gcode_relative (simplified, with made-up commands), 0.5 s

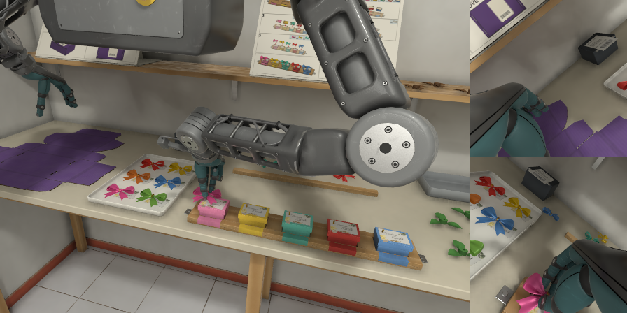R 101 -67 73, -6 -2 -100, 98 17 -6, 8, tips 15 37 125, 24 62 125, 6 58 125, -11 43 55. L 145 476 207, 1 -1 -100, -100 2 -1, 96, tips 15 12 123, 21 -106 124, 4 -106 125, -13 -107 122. Base. Camera -491 -363 476, 85 32 -41, 37 -93 5

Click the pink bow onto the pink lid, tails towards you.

T1 G91 G1 X0.9 Y-0.1 Z-6.8 A-0.2 B0.1 C0.1 S0.0
